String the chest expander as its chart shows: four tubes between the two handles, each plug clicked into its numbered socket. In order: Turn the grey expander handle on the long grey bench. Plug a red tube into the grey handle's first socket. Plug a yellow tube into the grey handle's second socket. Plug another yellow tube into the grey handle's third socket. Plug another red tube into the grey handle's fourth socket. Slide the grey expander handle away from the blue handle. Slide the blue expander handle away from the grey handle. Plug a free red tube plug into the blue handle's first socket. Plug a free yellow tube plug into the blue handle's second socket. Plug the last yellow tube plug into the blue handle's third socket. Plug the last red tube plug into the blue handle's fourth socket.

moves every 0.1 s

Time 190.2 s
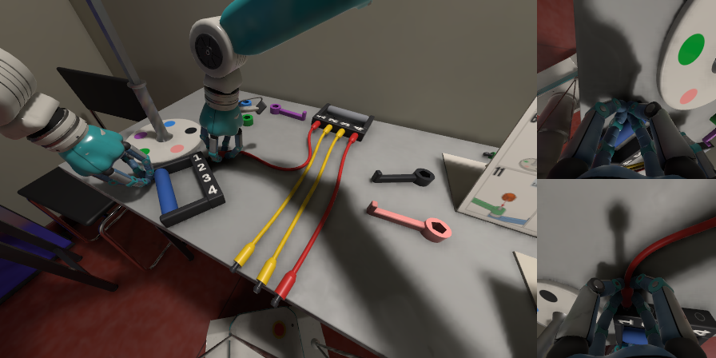C548 R472564337480598505475500403016t500489622i514500622m500517622r484500622e542482306 L435566315524595520450495586000t500507623i508500623m500494624r492500623e385457279 E492548

R496498497t500519488i473500482m500473484r526500484 L504498502m500506496
R496498497t500518489i474500483m500475485r524500485 L505499502r503500498
R495498496t500519488i473500482m500473484r526500484 L505499503
R495499496t500521486i470500478m500470480r529500480 L506499503
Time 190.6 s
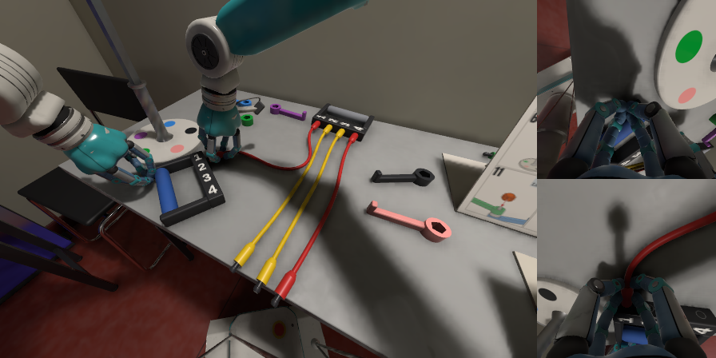C548 R471564337481598505474500403016t500489623i514500622m500517622r484500622e541482305 L436566316524595520450495586000t500507623i508500623m500493624r494500622e386458280 E492548

R494499496t500523484i467500475m500468477r531500477 L507499503
R494498495t500524482i466500473m500466475r533500475 L508499503
R493498495 L508499504t500497498r499500500
R492499494 L509499504m500507496
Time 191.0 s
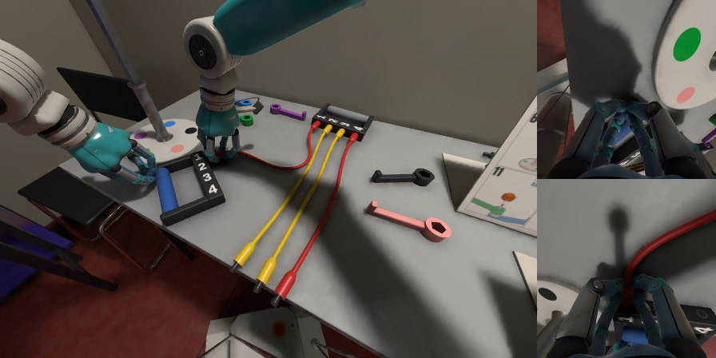C548 R471564337481598506474501403015t500489622i513500622m500517622r485500622e541482305 L437566316523595520449495586002t500508623i508500623m500492624r497500620e387458281 E492548

R490499493 L510499505r497500501
L510498505t500493496i490500494m500513493r501500499
R491499492 Lt500483489i476500483m500527481r515500489
Lt500475482i466500470m500537467r525500478
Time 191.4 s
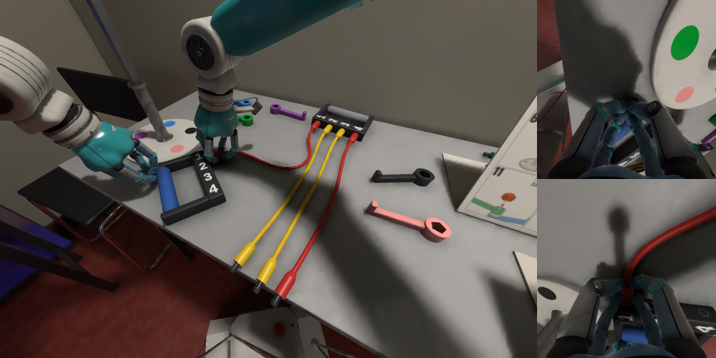C548 R470564337481598506474501403015t500489622i513500622m500517622r485500622e540482305 L437566317523595519449495586002t500508623i506500622m500492624r498500618e388458282 E492548

R492498493 Lt500474481i466500469m500538466r527500476
hold
Li467500470m500538466r528500476
R491498492 L510499503
R490498492 Li466500470
R489498491 L511499503i466500469
R488498491 L512499504r528500475
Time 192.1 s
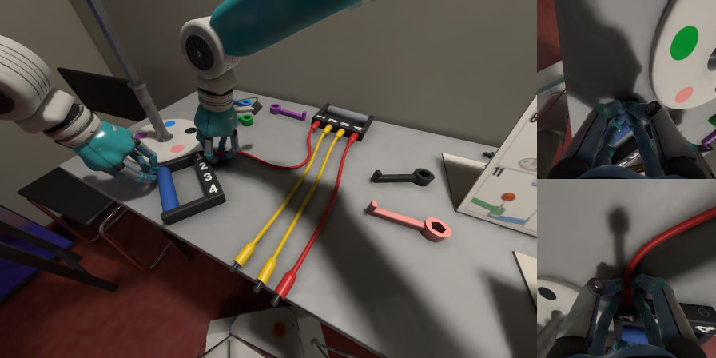C548 R470564337482598506474501403015t500489622i514500622m500517622r485500622e540482305 L437566317522596519449495586001t500507622i505500623m500493624r498500619e388458282 E492548

hold
Lt500474481i465500468m500539465r529500475
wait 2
R492499493500499501500t500523484i467500475m500468477r531500477 L506499501
R495499496500500500500t500522485i469500477m500469479r530500479 L499499498
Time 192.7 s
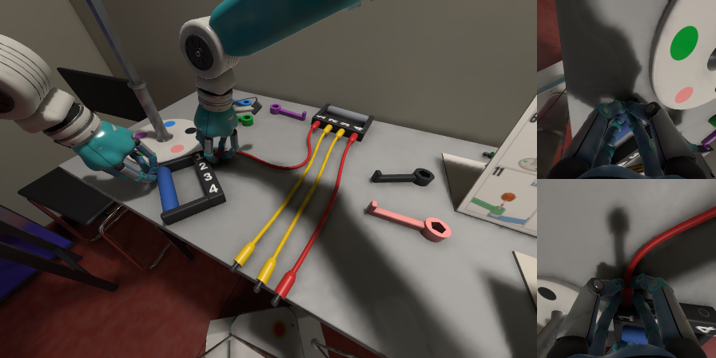C548 R470564337482598507474502403015t500489622i514500622m500517622r485500622e539482305 L437566317523595519449495586001t500507623i505500623m500493625r499500620e388458282 E492548

R499499499t500517489i475500483m500474485r524500485 L493499495m500539464r529500474
R504499501t500503497i492500495m500490496r509500496 L489499494
R506499503t500488501i510500501m500506501r492500501 L492499495t500477482i467500471m500537468r527500477
Rt500486501i512500501m500508501r490500501 L497499497t500475481i466500469m500538466r528500475
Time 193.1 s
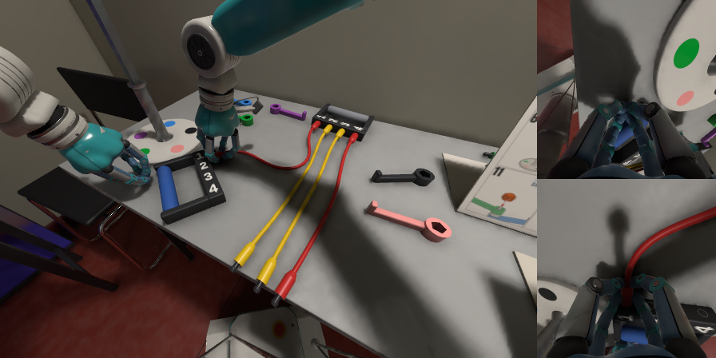C548 R471564337482598506474501403019t500486622i515500622m500518622r483500622e540482305 L434566316524595520450495586001t500507623i505500623m500493625r498500620e385457280 E492548

Rt500486501i513500501m500509501r489500501 Lt500474480i465500467m500539464r530500473
Rt500494500i508500500
Rt500499500i502500500r498500500
Rr501500500
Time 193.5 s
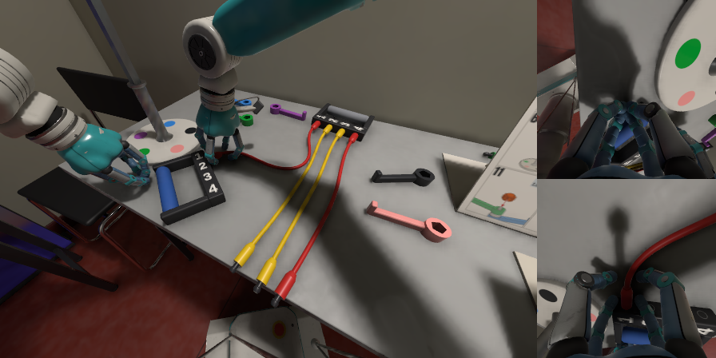C548 R471564338482598506474501403038t500475623i526500623m500526623r474500623e540482305 L434566315524595520450495586000t500507623i505500623m500493625r498500620e385457279 E492548

Rt500501500 Lt500477483i468500472m500536469r527500477
Ri499500500 Lt500483488i475500481m500529478r519500485
R500496498 L500498498t500490493i484500489m500520487r510500493
R500485499m500500499 L503499491500501500500t500497498i495500497m500510495r501500500
R502474499t500496500i504500500m500504500r496500500 L506499483t500497498i496500497m500509495r499500500
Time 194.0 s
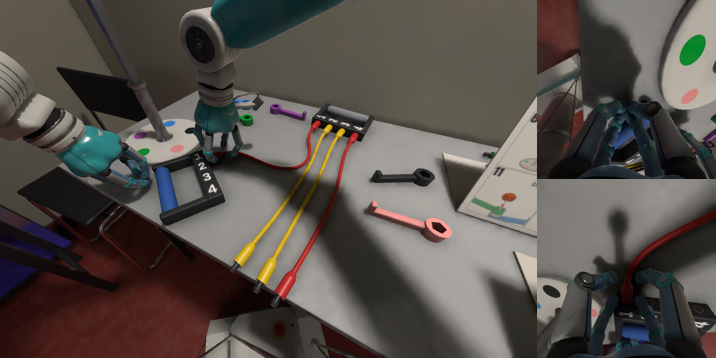C548 R471560337482598506474502403038t500475623i525500623m500526623r475500623e541481306 L435566313524595519450495587003t500509623i507500624m500492625r497500620e384457279 E492548

R505467491502499501500t500495500i505500500r495500500 L507499481500501500500t500497498m500509495
R508467479504496502500t500496500m500503500 L506499483500501500500
R512475465507493502500e526469513 L504499489
R515484453508491502500r499500500e521471509 Lr501500500
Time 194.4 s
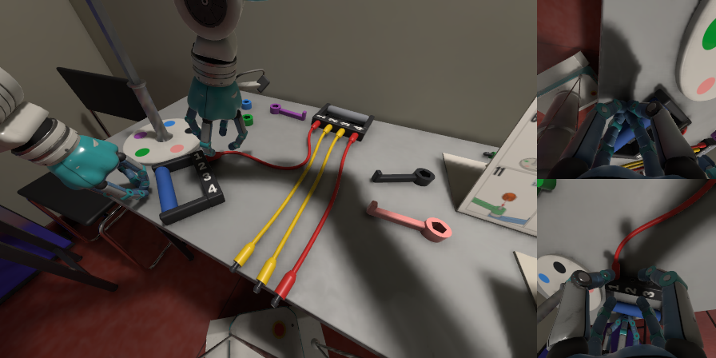C548 R474550329480597512479507402046t500470623i529500623m500530623r471500623e551468311 L437566308525595519451495587004t500509623i507500623m500492625r496500620e381460276 E492548

R516490445508490503500
R518492440508488503500
R518497437501487498500
R517500438491487492500
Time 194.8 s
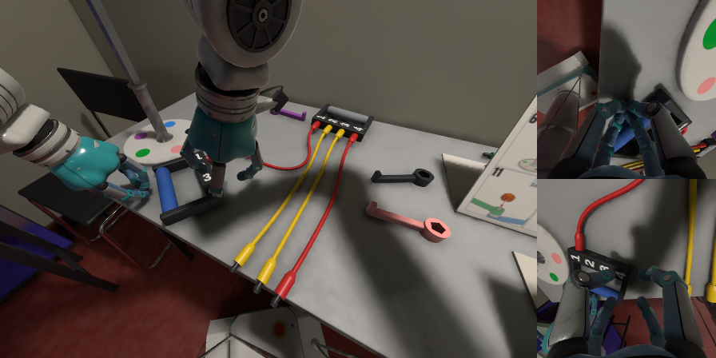C548 R482547302477596514498514401046t500470623i530500623m500530623r470500623e556461313 L437566307525595519451495587004t500509623i507500623m500492625r496500620e381460277 E492548

R516504441486487489500
R515506446486488489500 Li494500497
R512506457488490491500
R508504470491493493500e488503497
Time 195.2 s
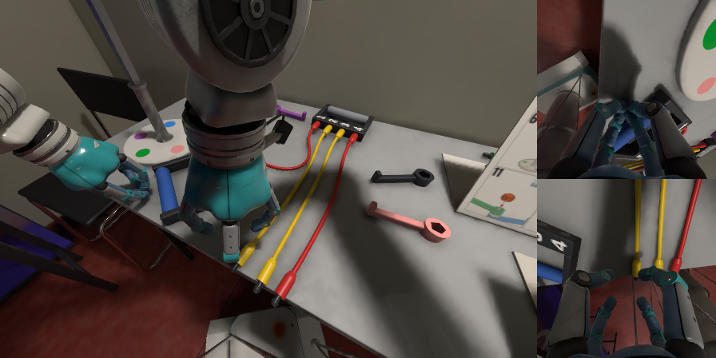C548 R488550282489599495514496401046t500470623i530500623m500530623r470500623e552463312 L437566307525595519451495587004t500509623i507500623m500492625r496500620e381460277 E492548

R504502483495496496500e492501498
Lt500497498
R501499498
hold
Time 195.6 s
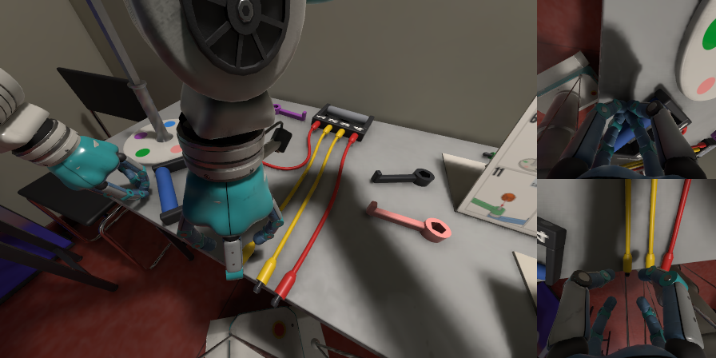C548 R489551278493599490517492402046t500470623i530500623m500530623r470500623e550463312 L437566307525595519451495587004t500509623i507500623m500492625r496500620e381460277 E492548

hold
R502505502
R505513504500501500500
R507519505 Li493500497
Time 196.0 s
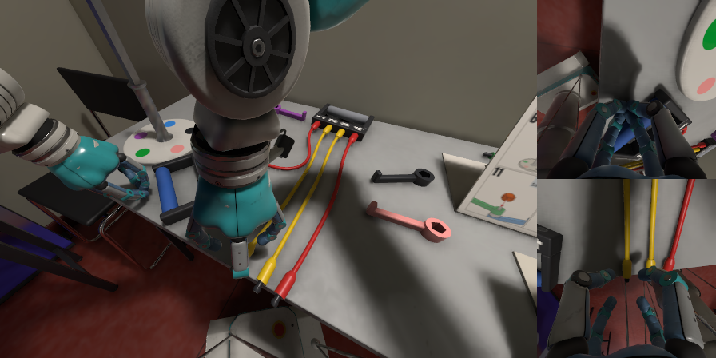C548 R491555279493599490516491402046t500470623i530500623m500530623r470500623e551465312 L437566307525595519451495587004t500509623i507500623m500492625r496500620e381460276 E492548

R507521506500501500500
R505520505 Lm500509496
R503517502
R501513501 Lr500500499
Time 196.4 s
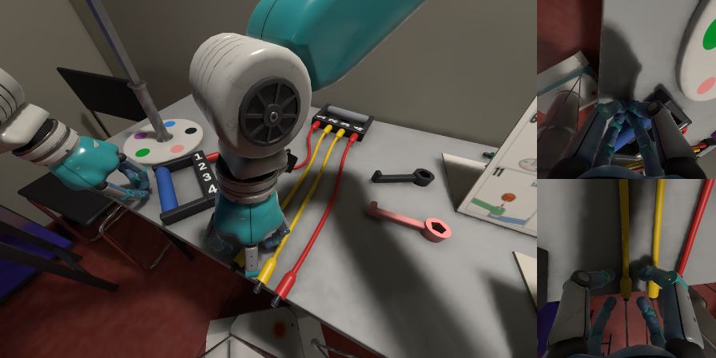C548 R492563281493599490516491402046t500470623i530500623m500530623r470500623e553471311 L437566307525595519451495587004t500509623i506500624m500492625r496500621e381460276 E492548

R501512499t500501500i499500500m500499500r501500500
R500508499t500503499i495500499m500496499r505500499
Rt500501500i499500500m500499500r501500500 Lr501500500
Rt500504500i496500500m500496500r505500500
Ri496500501m500496501 Lt500496498
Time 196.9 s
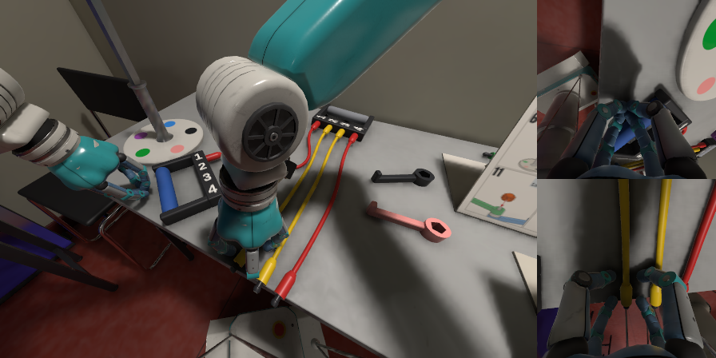C548 R492566281493599491515492402042t500472623i527500623m500528623r473500623e552473311 L437566307525595519451495587004t500509623i506500623m500492625r495500620e381460277 E492548

Rt500504500r504500500
Rt500504500i496500500m500495500r505500500
Rt500504500i495500500m500494500r505500500
Rt500504500i495500500
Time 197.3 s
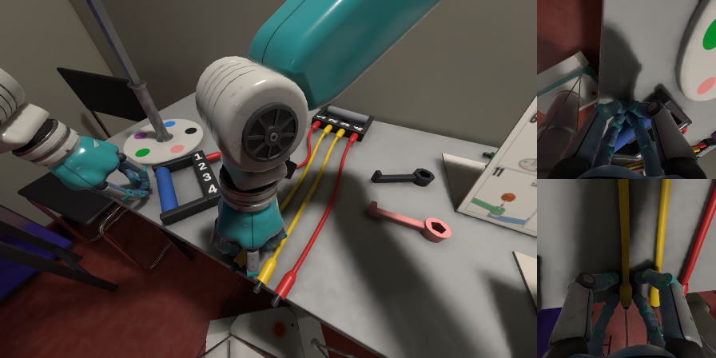C548 R492566281493599491516492402032t500477623i523500623m500522623r478500623e552473311 L437566307525595519451495587004t500509623i506500623m500492625r495500620e381460277 E492548

Rt500504500m500495500r505500500
Rt500504500i496500500m500494499r505500500
Rt500504500i496500500m500499499r499500500
Rt500504500i496500500r499500499
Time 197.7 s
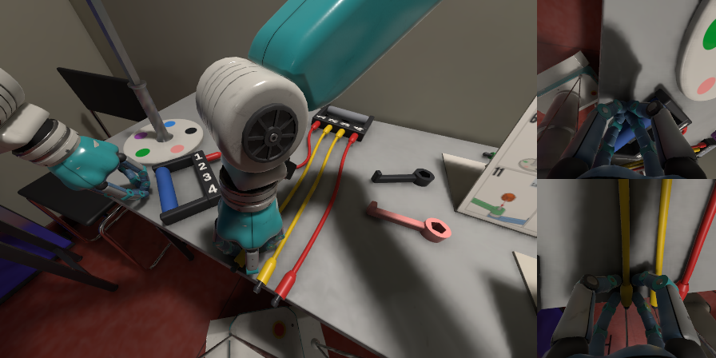C548 R492566281493599490516492402024t500482623i518500623m500519624r481500624e552474311 L437566307525595519451495587004t500509623i506500623m500492625r495500620e381460277 E492548

Rt500504500i496500500
Rt500504501i496500501
Rt500502500i496500500
Rt500502499i496500498m500496498r503500499
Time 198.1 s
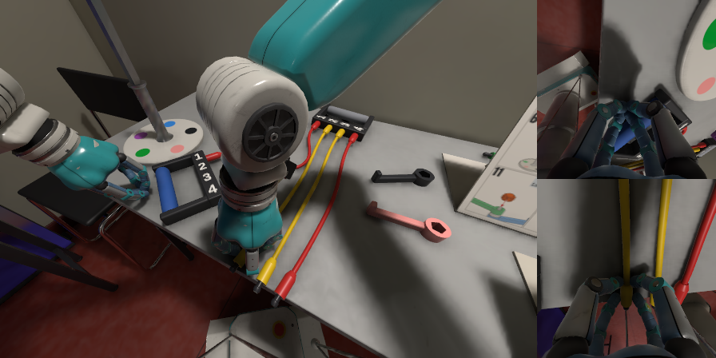C548 R492566281493599490516492402022t500485623i515500623m500520623r479500623e552473311 L437566307525595519451495587004t500509623i506500623m500492625r495500620e381460277 E492548

Rt500513493i481500489m500480491r519500491
Rt500521486i470500478m500469480r531500481
Rt500524483i467500473m500467476r534500476
Rt500521486i470500478m500471480r529500481
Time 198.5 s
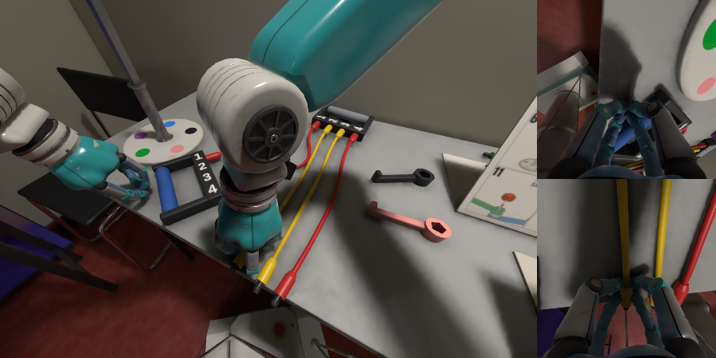C548 R492566281493599490516491402015t500487622i513500622m500516621r483500621e552474311 L437566307525595519451495587004t500509623i506500623m500492625r495500620e381460276 E492548

Rt500516490i476500484m500476486r524500486
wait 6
Lr502500500
hold
R500500499
Lt500495498
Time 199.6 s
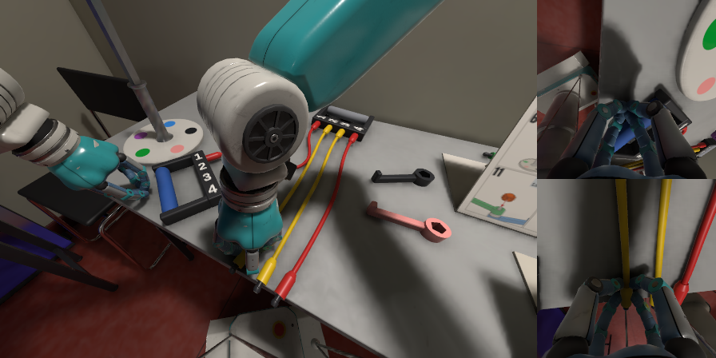C548 R492566281492599490516491402016t500487622i513500622m500516622r483500622e552474311 L437566307525595519451495587004t500509623i506500624m500492625r496500621e381460276 E492548

Rt500517490i475500483m500475485
Rt500519488i472500480m500472482r528500482
Rt500522485i469500476m500469478r531500479
Rt500523484i467500474m500468476r532500477 Lt500496498
R500493501
R500483502501501500500
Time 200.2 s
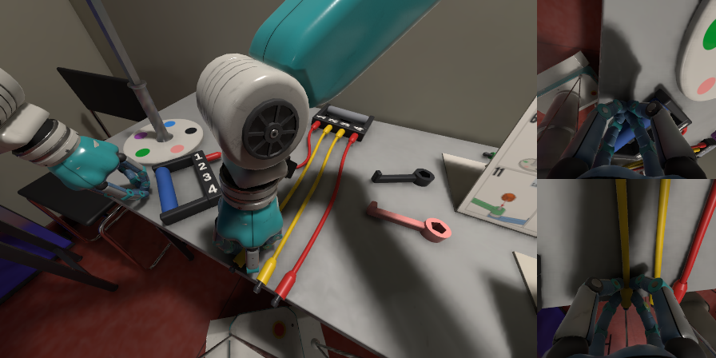C548 R492564281493599490515491402015t500488622i512500622m500516621r483500621e552473311 L437566307525595519451495587004t500509623i506500624m500492625r496500621e381460276 E492548

R499472509504503503500t500520487i472500479m500472481r528500481
R498466519507504505500t500516490i476500484m500476486r523500486 Lr501500499
R495472533508507506500
R491483546507512506500
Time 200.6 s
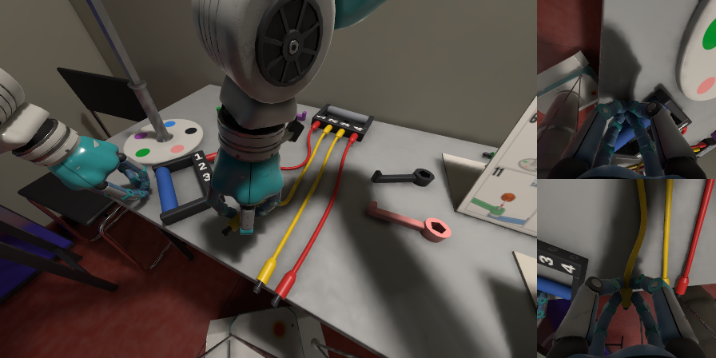C548 R491553292485599501507502400016t500487622i513500622m500516622r483500622e557464313 L437566307525595519451495587004t500509623i506500624m500492625r495500621e381460277 E492548

R488494553504514505500
R486500554502514504500e500502500
R486503554501514503500
R486504554501514503500
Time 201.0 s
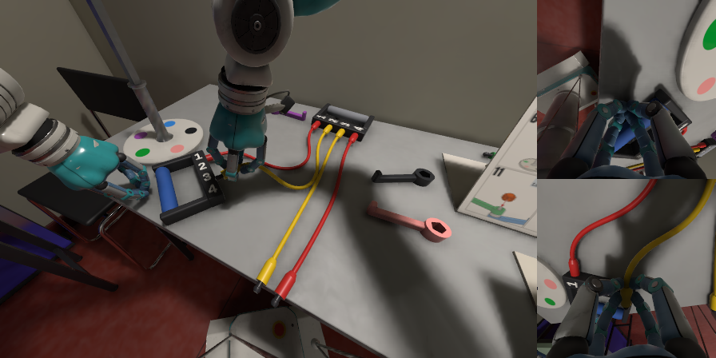C548 R485553316480598507485504401016t500487622i513500622m500516622r483500622e559464313 L437566307525595519451495587004t500509623i506500624m500492625r495500621e381460277 E492548

R489507548499512502500t500517490i475500483m500475485r524500485
R491510540496509501500t500519487i472500479m500472481r528500482
R493513527496505500500t500520487i471500478m500471480r529500481
R496515515498503500500t500516490i476500484m500476486r524500486
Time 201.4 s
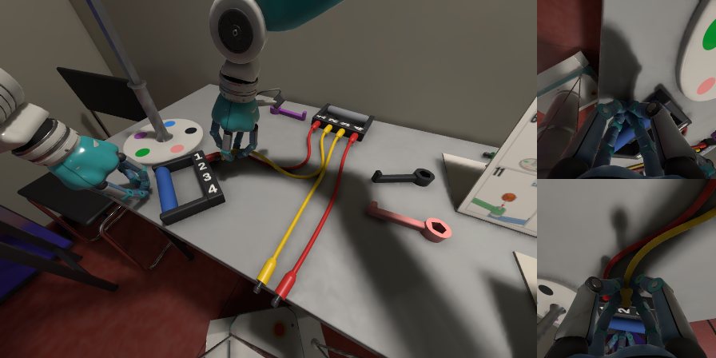C548 R481558332480598504474499403015t500488622i513500622m500516622r483500622e555473311 L437566307525595519451495587004t500509623i506500624m500492625r495500621e381460276 E492548

R498516506t500517490i475500483m500475485r524500485
R498515501t500516490i476500484m500476485r524500486
R499510500
hold
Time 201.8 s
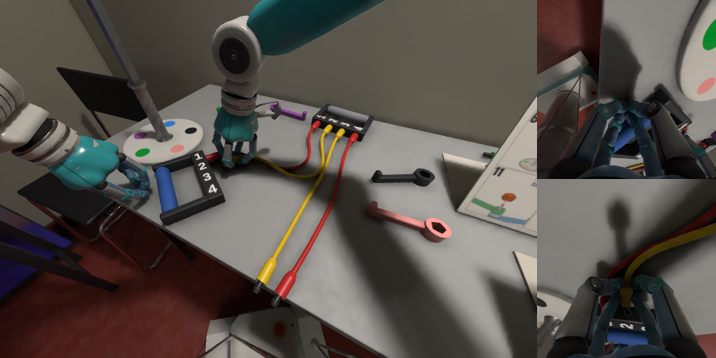C548 R480564333480598504473499404016t500487622i513500622m500516622r483500622e552478310 L437566307525595519451495587004t500509623i506500624m500492625r495500621e381460276 E492548

hold
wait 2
R499498499
R497498498501500500500 L501499499
R496498497
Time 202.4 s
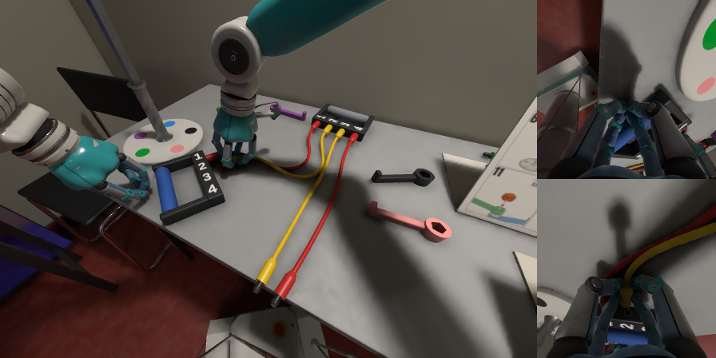C548 R480564333480598505473499404016t500487622i513500622m500516622r483500622e552478310 L437566307525595519451495587004t500509623i506500624m500492625r495500621e381460276 E492548

R496498496 L501499498
R496499496
R495499497
R495499497 L500498499
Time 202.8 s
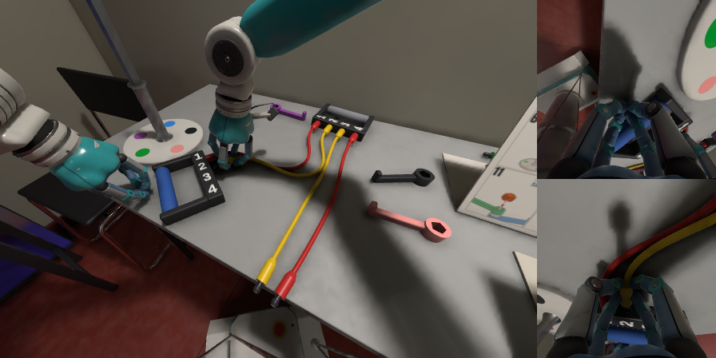C548 R478564331480598505473500404016t500487622i513500622m500516622r483500622e550479309 L437566307525595519451495587004t500509623i506500624m500492625r495500621e381460276 E492548

R496498497
R497498497 L502498500
R497498498 L504499502
R497499498 L504499503
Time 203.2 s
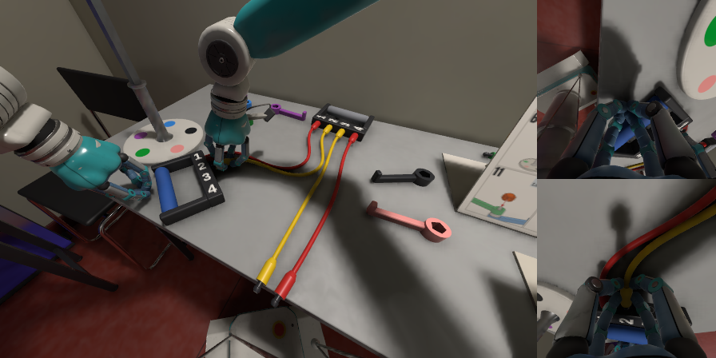C548 R476564331480598505473500404016t500487622i513500622m500516622r483500622e549479309 L438566307525595519451495587004t500509623i506500624m500492625r495500621e382460277 E492548

R496498497 L504498502
R496498496 L505498502
R496498497 L505498502
R497498498t500517490i475500483m500475485r524500485 L505499503i493500497
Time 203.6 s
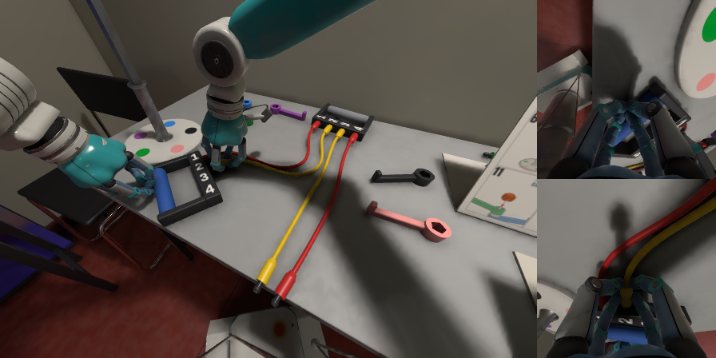C548 R475564330480598505473500404016t500487622i513500622m500516622r483500622e548479308 L439566309524595519451495587004t500509623i506500624m500492625r496500620e383460278 E492548

R496498497t500519488i472500480m500472482r527500482 L506499503
R495499496t500522485i469500476m500469478r530500478 L507499503
R494499495t500523484i468500474m500467476r532500477 L507499504m500509495
R494498495e495498499 L507499504
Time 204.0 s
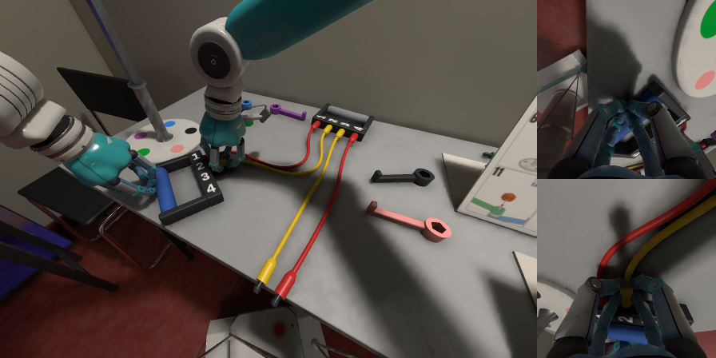C548 R474564330481598506473500404016t500488622i513500622m500516622r483500622e547479308 L440566309524595519451495587004t500509623i507500624m500491626r499500619e384460279 E492548

R493498495e493498499 L508499505t500489494i483500490m500519489r506500497
R492499494 L510499505t500480487i471500477m500532476r518500487
R491498493 L511499506t500473480i463500465m500539463r526500477
R490498492 L511499505
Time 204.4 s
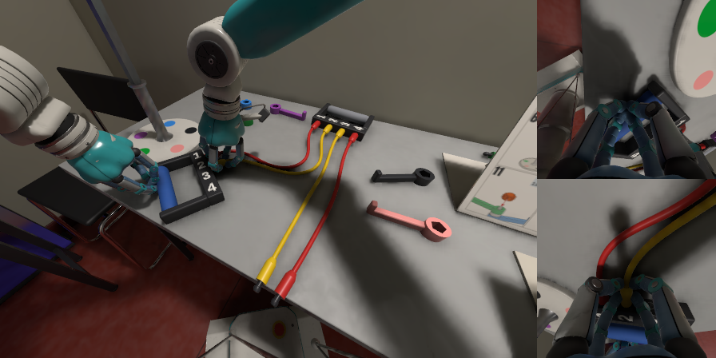C548 R474564330481598506473501404016t500488622i513500622m500516622r484500622e546478308 L441566311523595519451495587002t500508623i507500624m500492625r500500618e385460280 E492548

Lm500539464
R491498493499499502500 L509499503
Lr526500477
Lt500474480
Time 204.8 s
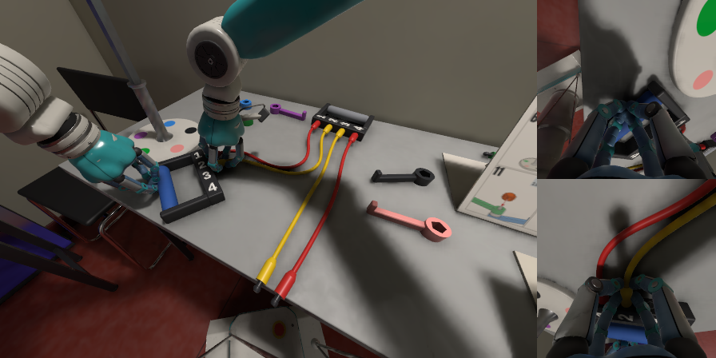C548 R474564330481598506473501404016t500488622i513500622m500516622r484500622e546478308 L441566311523596519451495587002t500508623i507500624m500493625r501500618e386460280 E492548

R493498494500499501500 L505499501i463500466m500539464
R496498496500500500500 L500499498
R499498498500500500500t500518489i474500482m500474483r525500484 L494499496
R503498501t500515491i478500486m500478487r521500488 L490498494
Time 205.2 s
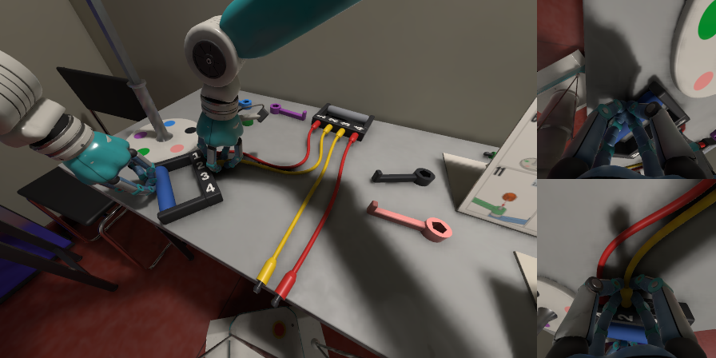C548 R474564329481598506473501404016t500488622i513500622m500516622r483500622e546478308 L440566310525595519451495587002t500508623i507500624m500493625r500500618e384460279 E492548

R505499503501500500500t500511493i482500489m500482490r517500490 L491498494t500476483i466500470m500537468r524500480
Rt500501498i496500496m500493496r506500497 Lt500474480i464500466m500539464r526500477
Rt500491501i509500501m500505501r495500501 Li463500466r527500477
Rt500488501i512500501m500508501r492500501 Lr527500476
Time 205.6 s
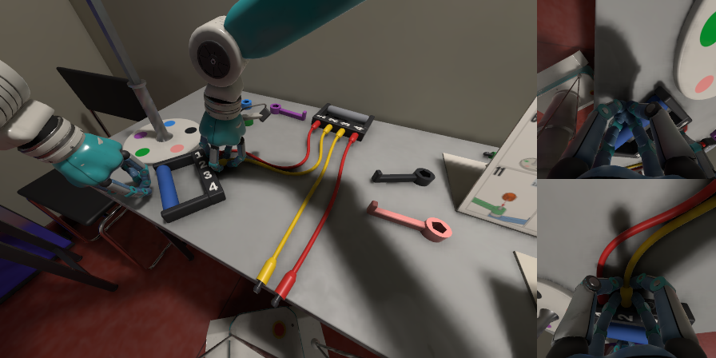C548 R474564330481598506473501404019t500485622i515500622m500518622r482500622e547478308 L438566308525595519451495587002t500508623i507500624m500493625r501500618e382460277 E492548

Rt500488501i513500501m500509501r491500501
Rt500494501i508500501m500508501r493500501 Lm500539463
Ri503500501m500505501r497500501 Lt500477484i467500472m500536470r523500482
R500498499t500501500r500500501 Lt500483489i475500481m500528479r515500489
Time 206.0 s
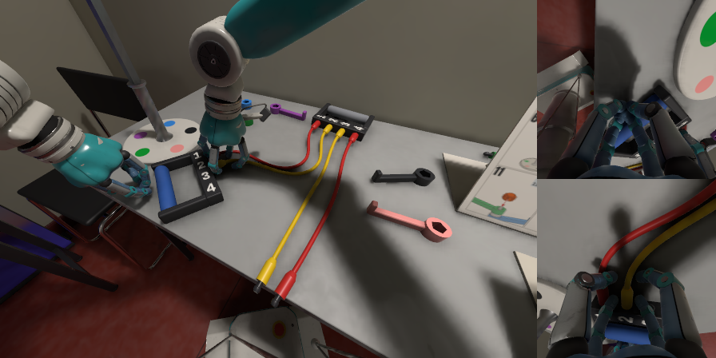C548 R475564330481598507473501404039t500474623i526500623m500526623r474500623e547478308 L438566308525595519451495587002t500508623i507500624m500493625r501500619e382460277 E492548

R501489499i499500500m500501500r501500500 L501499495t500489494i484500490m500519488r506500496
R502477500t500498500i501500500m500501500r499500500 L503499490t500496498i494500496m500510495r497500501
R505469494501498500500t500495500i504500500m500503500r496500500 L505499486
R508467483503496500500i504500500r496500500 L506499485500499500500
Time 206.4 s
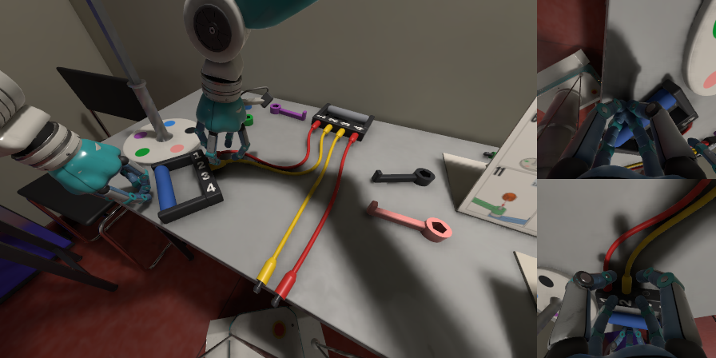C548 R476556329481598507474502403041t500473623i526500624m500528623r473500623e550472310 L439566305525595519451495587004t500509624i508500624m500491626r500500618e381461276 E492548

R514472468506493501500e519465508 L505499485
R520480452509489502500 L505499486r498500502
R523487442510486502500 L503499491i493500497
R524492438509485502500
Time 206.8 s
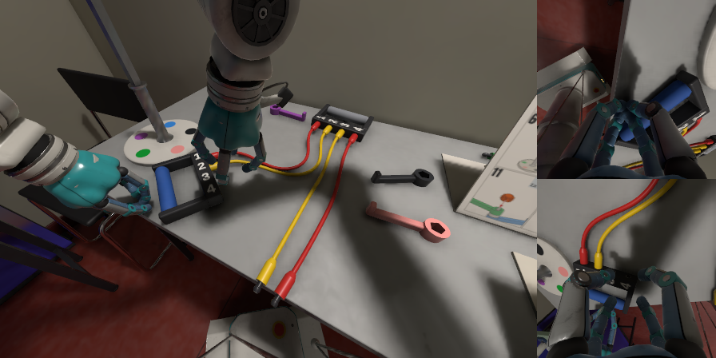C548 R484548308476596517491515402046t500470623i529500624m500530623r471500623e557460313 L441566300524595519451495587004t500509624i508500624m500491626r500500618e379464274 E492548

R523496439501484498500
R522500440491484492500 Lm500512494
R521504443486484489500
R520507447486485489500 Li494500496r497500501
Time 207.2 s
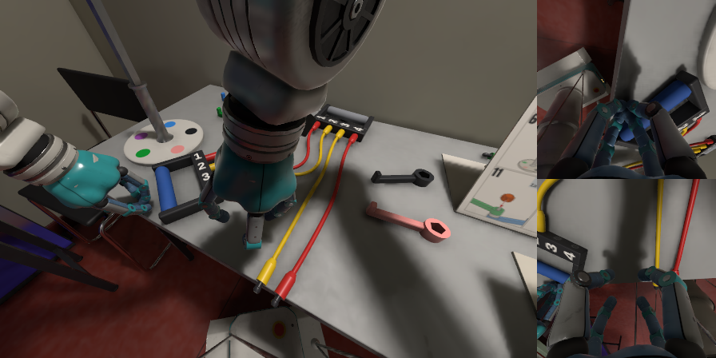C548 R494549283484599501515503401046t500470623i529500624m500530623r471500623e557458313 L441566300524595519451495587004t500509624i508500624m500491626r500500619e379464274 E492548

R516506458489488491500
R511504471492492493500
R506502484496496496500
R503500493 Lt500494497i494500497
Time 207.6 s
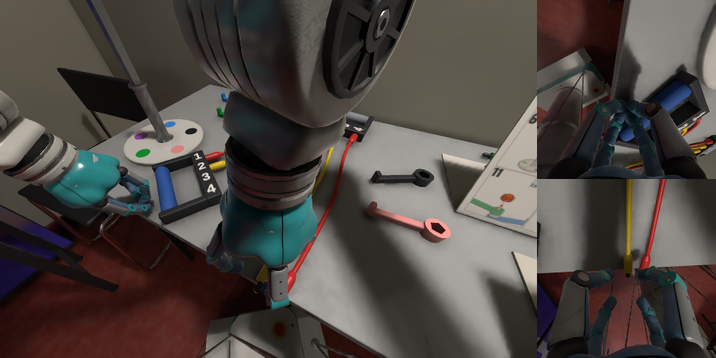C548 R498551272493599490525492404046t500470623i529500624m500530623r471500623e553460312 L441566300524595519451495587004t500509624i508500624m500492626r499500618e379464274 E492548

R501499498
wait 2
Lr498500502
hold
R499500500
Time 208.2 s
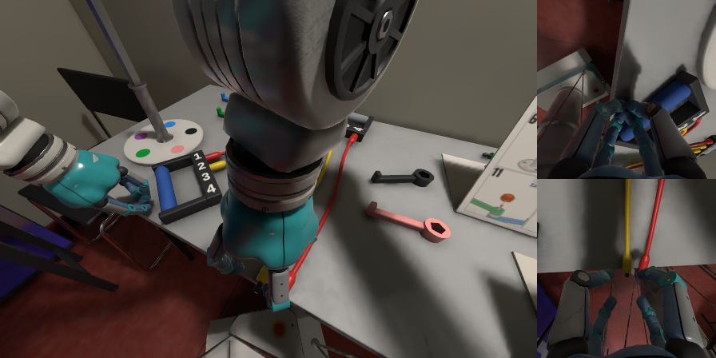C548 R498551272493599490525492404046t500470623i529500624m500530623r471500623e553460312 L441566300524595519451495587004t500509624i508500624m500491626r499500618e379464274 E492548

hold
hold
hold
R502504502t500506500i493500500m500493500r506500500
R504509505500501500500t500512500i487500500m500487500r513500500
